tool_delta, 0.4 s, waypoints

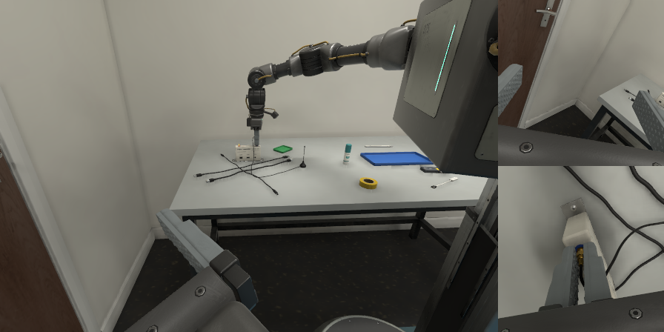R 35 339 1059, 1 100 0, -10 1 -99, 7. L -103 122 102, -64 7 76, 74 -19 64, 110. Camera 1232, 0 40 92, 100 1 0

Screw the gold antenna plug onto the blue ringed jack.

R500501499500500537515 L500500500
